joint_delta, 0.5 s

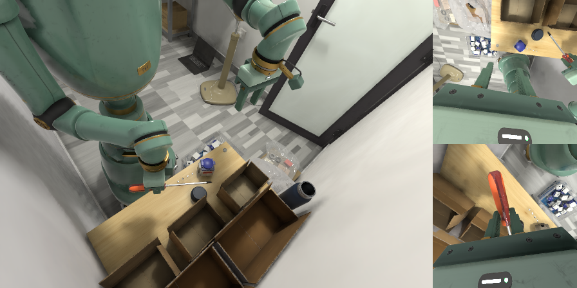R joints 2 1 -4 114 47 -138 21, 354 -244 891, 8 -11 -99, -56 82 -14, 21. L joints 72 9 -66 83 117 -136 88, 474 24 1088, 0 0 -100, -47 -88 0, 49. Torso joints 446. Base. Camera 504 -407 1461, -9 57 -82, 88 43 20

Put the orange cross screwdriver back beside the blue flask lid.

R538598416282417808421479 L370436475415257663670500
